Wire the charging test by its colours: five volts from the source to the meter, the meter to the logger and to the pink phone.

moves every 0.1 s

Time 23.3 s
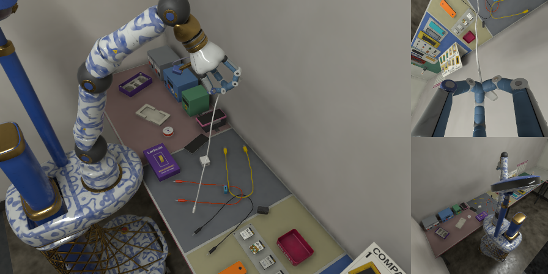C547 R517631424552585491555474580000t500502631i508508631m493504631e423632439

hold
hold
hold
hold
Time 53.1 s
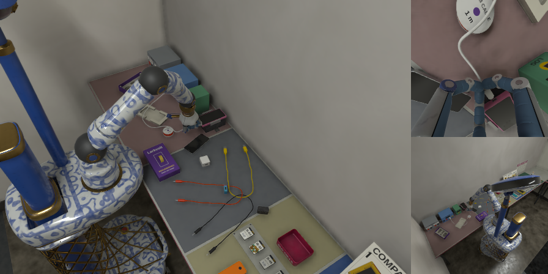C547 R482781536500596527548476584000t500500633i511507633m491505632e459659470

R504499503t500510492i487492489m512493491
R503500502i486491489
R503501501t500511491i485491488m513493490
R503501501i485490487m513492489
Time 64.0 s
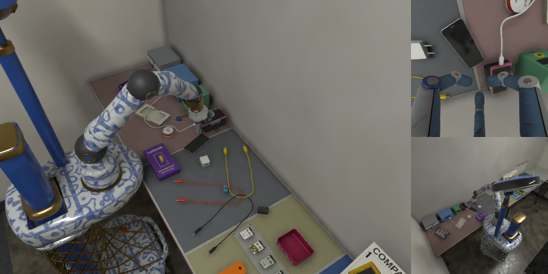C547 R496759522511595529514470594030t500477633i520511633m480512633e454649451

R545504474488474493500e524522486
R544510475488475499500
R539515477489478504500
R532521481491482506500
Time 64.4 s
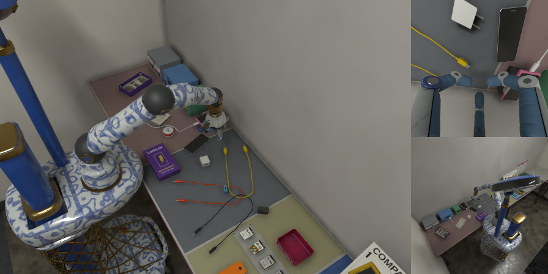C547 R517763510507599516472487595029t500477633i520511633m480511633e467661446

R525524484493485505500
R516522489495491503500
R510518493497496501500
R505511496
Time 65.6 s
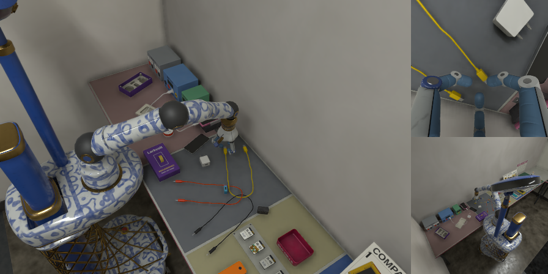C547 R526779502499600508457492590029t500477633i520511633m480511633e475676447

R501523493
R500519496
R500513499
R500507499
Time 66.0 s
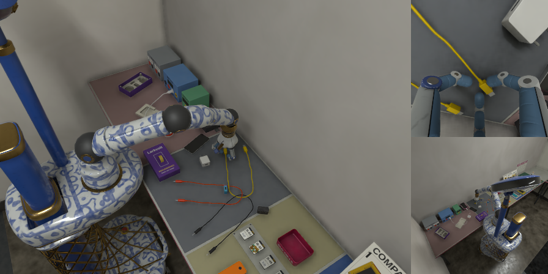C547 R526787500499600508457492590029t500477633i520511633m480511633e477681447

hold
R500500500
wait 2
R500500500
hold
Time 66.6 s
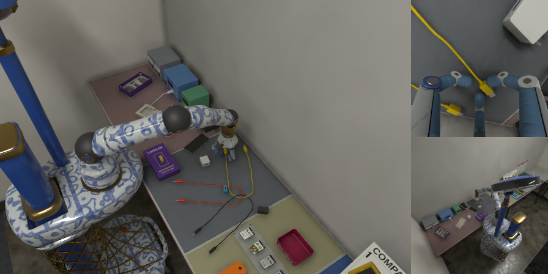C547 R526787500499600508457492590029t500477633i520511633m480511633e477681447

R500502500499501499500
R500504500
R500504500
R500504500
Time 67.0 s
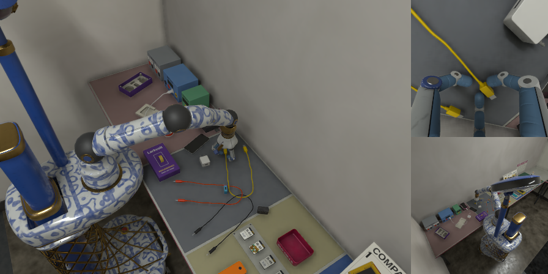C547 R526789500500600507458493591029t500477633i520511633m480511633e478681448

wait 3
R500501500
hold
R500501500
hold
hold
Rt500503501i496498500m504498500
R500501500
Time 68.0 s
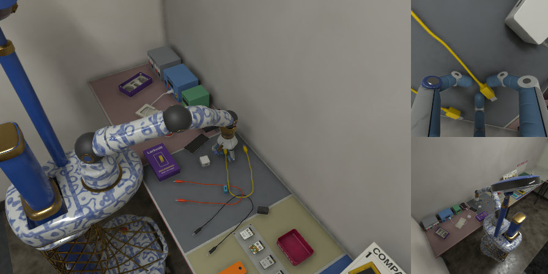C547 R526789500500600507458494591028t500478632i519511633m481511633e478682448

Ri496498500m504498500
Rt500503500i496497500m504497500
Rt500503500i496497500m504497500
Rt500503500i499500500m502499500
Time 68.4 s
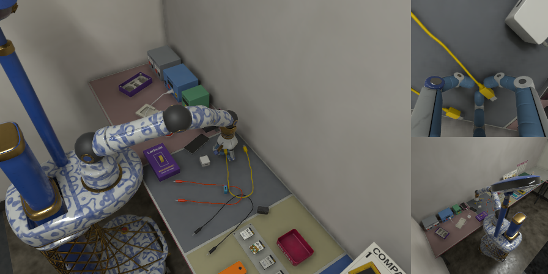C547 R526789500500600507458494591019t500482632i515508633m485508633e478682448

Rt500504501i500501500m500501500
Rt500504500
Rt500504500
Rt500504500
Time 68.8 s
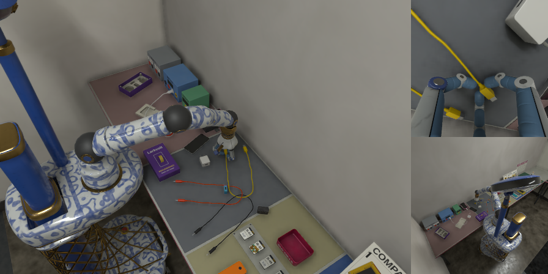C547 R526789500500600507458493591017t500486632i515509633m484509633e478682448

Rt500504500
Rt500504500
Rt500504500
Rt500504500
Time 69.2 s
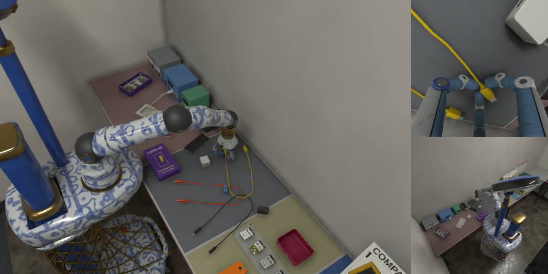C547 R526789500500600507458493591015t500490633i515509633m484509633e478682448

Rt500504500
Rt500505500
Rt500505500
Rt500505500
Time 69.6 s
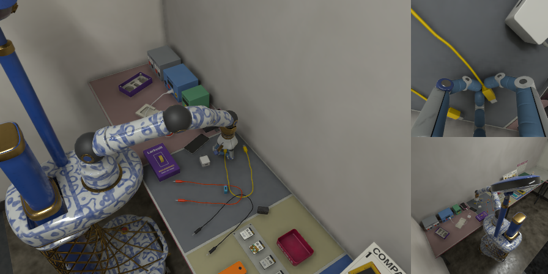C547 R526789500500600507458493591011t500496633i515509633m484509633e478682448

Rt500501500i499499500m501499499
Rt500507494i489493493m512493492
Rt500514488i480488484m521487483
Rt500516485i478487480m522487480
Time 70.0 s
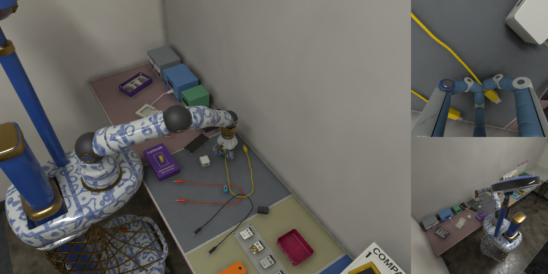C547 R526790500500600507458493591002t500499631i512508631m491505629e478682448

Rt500512490i483489486m515492488
R500500500m514491489
R500501500t500511492i485489488
Rt500510493i486490489m512492490
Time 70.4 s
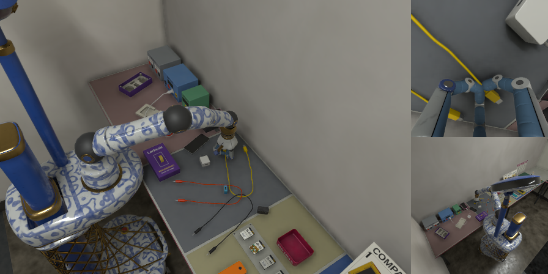C547 R526790500500600507458493591000t500500630i510508631m492505630e478682448

Rt500507496i490492493m508495494
R500501500
Rt500508495i489492492
Rt500509494i487491491m510494492
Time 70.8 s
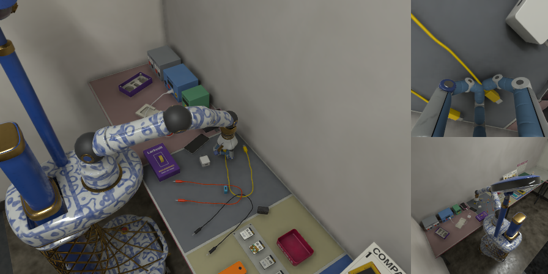C547 R526790500500600507458493591000t500500631i511507631m492505631e478682448

Rt500511492i485490488m513493489
Rt500513489i482489485m515491486
Rt500515487i480487482m518490483
Rt500516485i479486480m520488480
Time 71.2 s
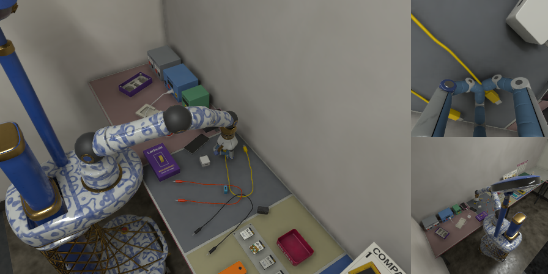C547 R526790500500600507458493591000t500501631i510507631m492505631e478682448

Rt500518484i477486478m521487478
Rt500515487i480489482m520487481
Rt500517484i478488479m522486478
hold
hold
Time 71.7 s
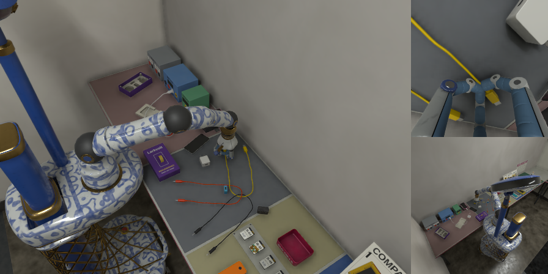C547 R526790500500600507458493591000t500502631i509505630m492506631e478682448

R499493500
R499485500
R500480500t500515487i480489483m519488482
R501481500t500511491i484492488m515490487
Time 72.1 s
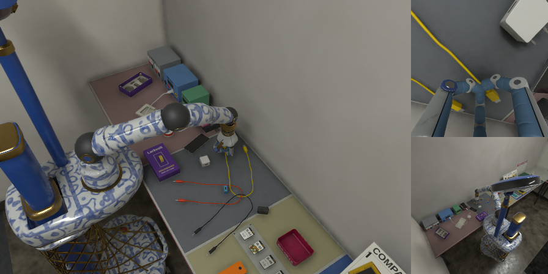C547 R526784500500600507458493591000t500502631i509505631m492506631e477679447

R500488500t500508494i489494493m511493492
R500494500m511493492
hold
hold
hold
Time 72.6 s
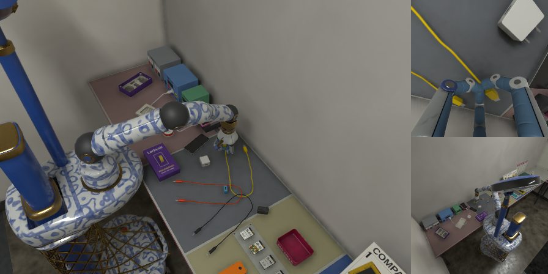C547 R526781500500600507458493591000t500501632i510504631m491505632e476677447

R505487492500501499500
R509473483500502498500
R512463478501503497500e489480481
R514459475501505495500e486477481
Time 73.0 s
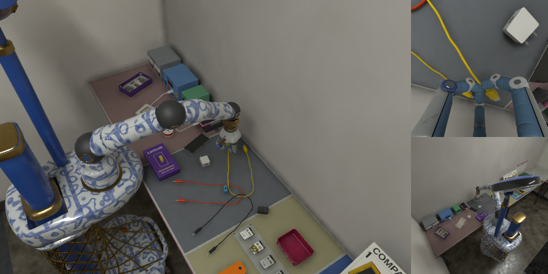C547 R530771495503600508460494592000t500501632i510504631m491505632e473671442

R515456474500508494500e483474483
R515453474500509493500
R516453474501510492500
R516454474501510492500
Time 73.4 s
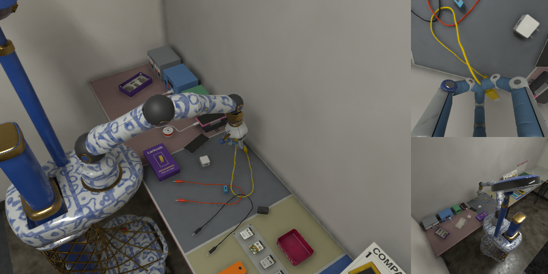C547 R537751483515599508472497596000t500501632i510504631m491505632e465660436

R516454475502511492500
R516454476502511491500
R516453476503511491500
R517453477503512491500t500509492i487494490m513492490
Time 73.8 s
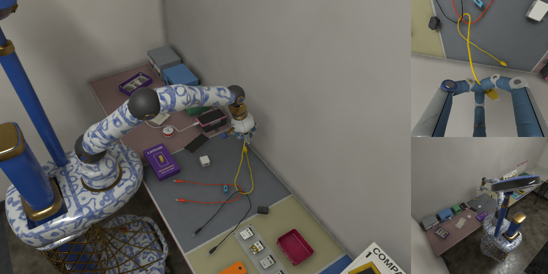C547 R545731472529595508488496599000t500501632i510504631m491505632e456651432

R517453479504512490500t500511490i484492487m515491487
R516454480504512490500t500513488i482491485m518490484
R515452480505512490500t500515486i480490482m520488481
R514451482506512490500t500516484i478489479m522487479e486491496
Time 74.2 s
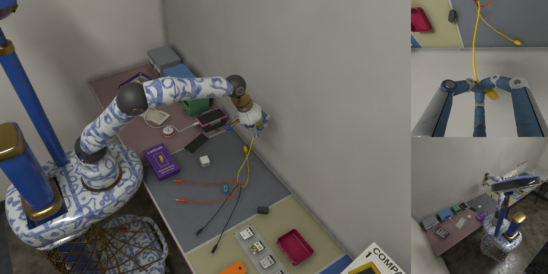C547 R552710464544590507505489599000t500501632i509504631m491505631e449645431

R512450485506511490500t500518482i476488476m523486476e487492497
R510449487506511490500
R507448489506511490500
R505447492507510489500
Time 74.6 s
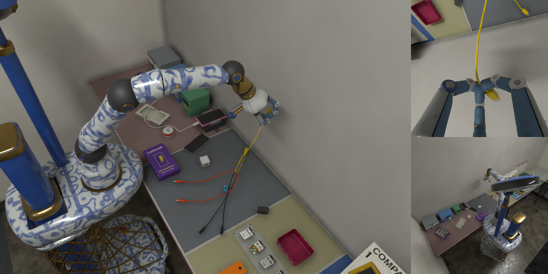C547 R557688458558581507520478595000t500502631i509505631m491506631e443641431

R503446494507509489500
R500446496507509490500
R499445498508509490500t500517483
R498445500508508489500
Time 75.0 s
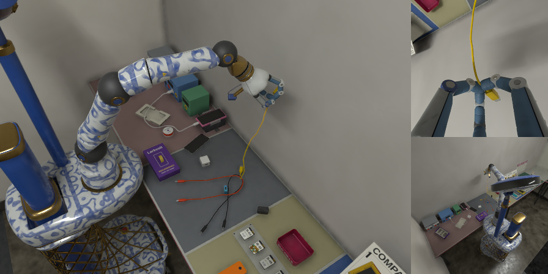C547 R558664456570571507529463589000t500502631i509505631m491506631e437637433

R498446500507506490500
R498447500506505491500
R498452500505505491500
R498459500505504492500
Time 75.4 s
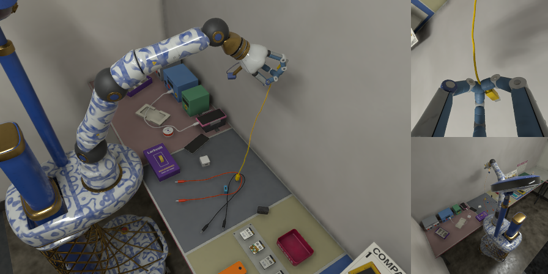C547 R558641456580560506530451582000t500502631i509505631m491505631e435636436

R498467500504502493500
R499474499502502495500
R500484500501501497500
R501493501501500498500
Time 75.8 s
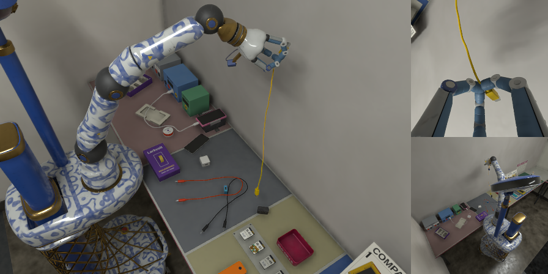C547 R557629456584554507529446579000t500502631i509505631m491505631e436636437

hold
hold
hold
hold
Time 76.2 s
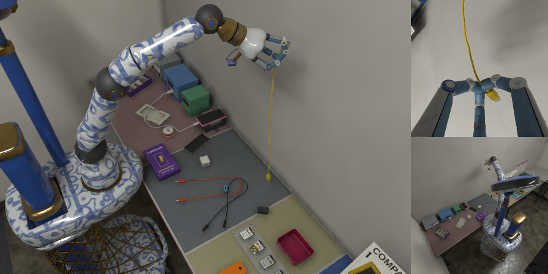C547 R557628456585553507528445579000t500502631i509505631m491505631e435636437

hold
hold
hold
hold
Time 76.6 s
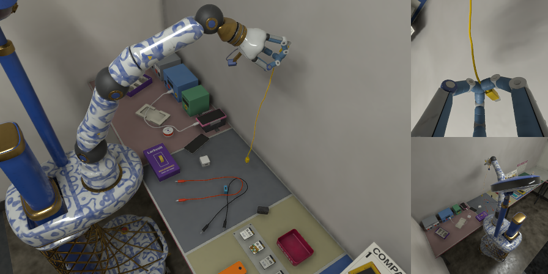C547 R557628456585553507528445579000t500502631i509505631m491505631e435636437

hold
hold
hold
hold
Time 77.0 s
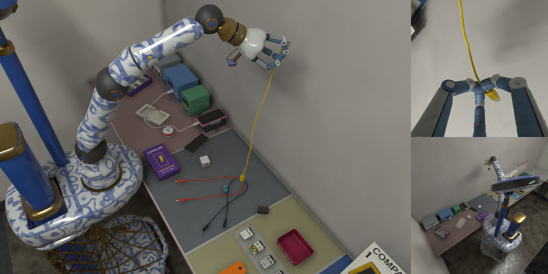C547 R557628456585553507528445579000t500502631i509505631m491505631e435636437

R493500505500500502500
R486500511499500504500
R482499514499500505500
R481499515500500505500t500516484i478488479m522487478
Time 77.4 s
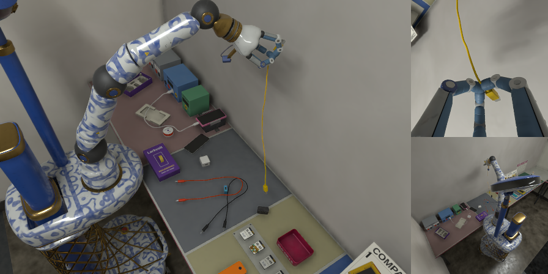C547 R552629459582557506530447579000t500502631i509505631m491505631e433635439

R478499517500501505500t500513488i482490485m518489484
R475499520499501505500t500510492i486493490m514492489
R471499524499500506500t500508494i488494492m511493492
R468498525499500507500t500510491i486493489m514492488
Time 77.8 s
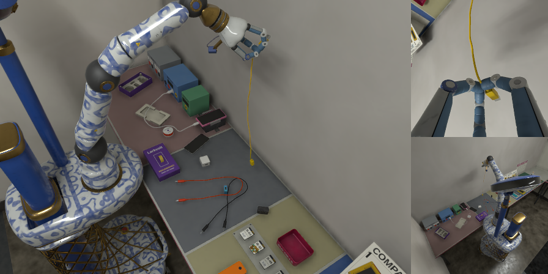C547 R541629468578563505535450579000t500501632i510504632m491505632e427633442

R465498528498501508500t500512489i483492486m517490486e492498508
R461499532498501508500t500514487i481490483m519489483e492498509
R458499535498501508500t500516485i479489480m521488480
R454499537497501508500t500517483i477488477m523487477
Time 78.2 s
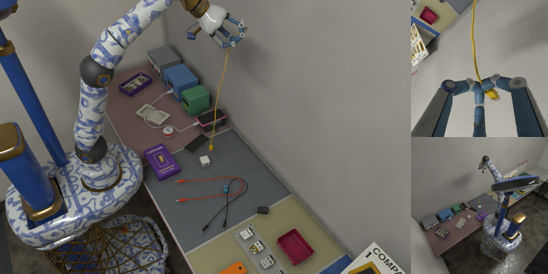C547 R524628481570571502541457580000t500502632i510504631m491505632e423631447

R452499538496501508500t500518482i476487476m524486475
R451500539496501507500
R450500540497502506500m523486476
R449500540497502504500
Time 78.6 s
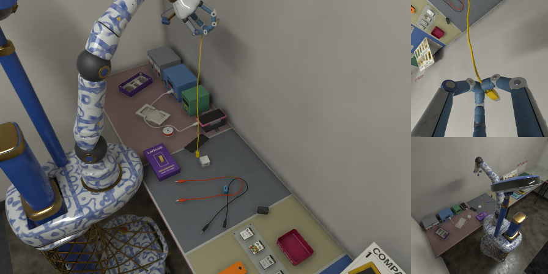C547 R502628498563577496547466582000t500502631i509505631m491505631e420631453

R450502541
R450503540499500500500
R449503539501499499500
R449503540502499498500
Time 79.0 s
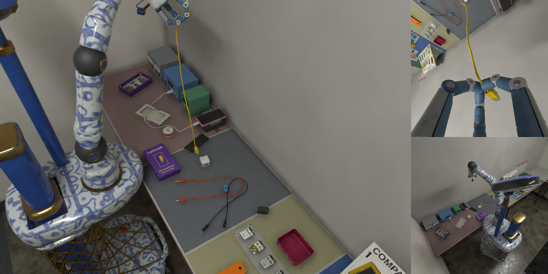C547 R479629515564577494547467582000t500502631i509505631m491505631e415631459

R449503539504498498500
R449503540506498498500
R449503539508497498500
R450504539510496498500e495502511
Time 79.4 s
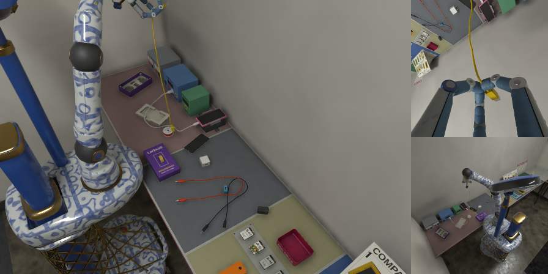C547 R456630532567574502543459580000t500502631i509505631m491505631e411631465

R450504538512495500500
R450503538513494501500
R451503537513494502500
R453503536513494504500
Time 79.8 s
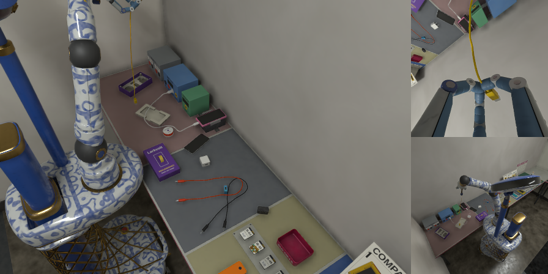C547 R434632548566572520537445574000t500502631i509505631m491505631e408633470

R457504534513494505500
R461506532511495506500
R465514529509495507500
R469523528507496508500
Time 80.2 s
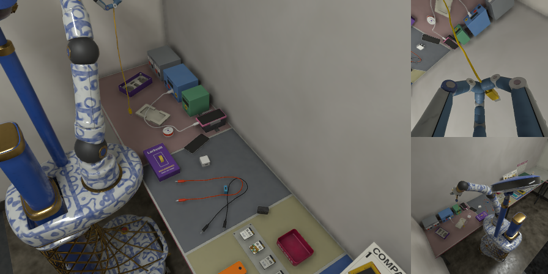C547 R415635562558573537537437568000t500502631i509505631m491505631e405635477

R475536523505497508500e507501501
R478549521503497508500
R484558516501497507500
R489562513499498507500
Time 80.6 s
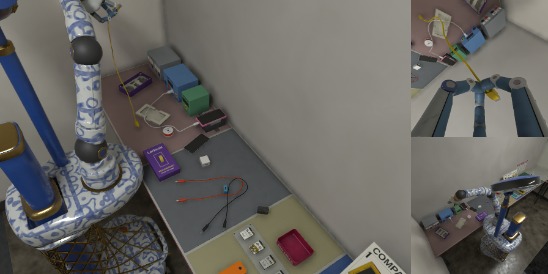C547 R405655571549577542542438566000t500502631i509504631m491505631e408635476

R496564509498498507500
R502565507497499507500e514502499
R506563503496499506500e516504502
R511562501495499506500e516504503
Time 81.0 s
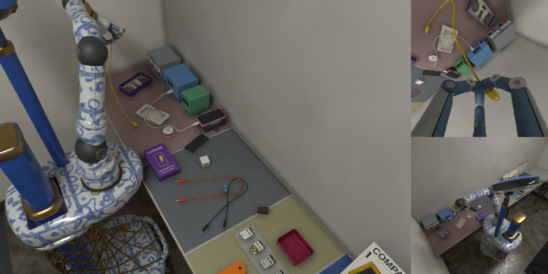C547 R404683574541582539546444569000t500502631i509504631m491505631e413636476

R515561497495500505500e516505504
R519559494494500505500
R523556493494500505500
R527554492494501504500
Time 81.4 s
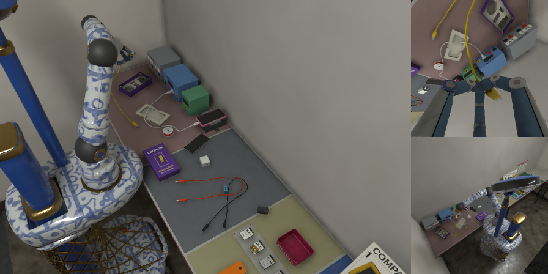C547 R412710572536588532550454573000t500502631i509504631m491505631e420638479

R530552490493501504500
R532552488492500504500e526514509
R534553488493500504500e528517510
R535552488493501504500e527518510
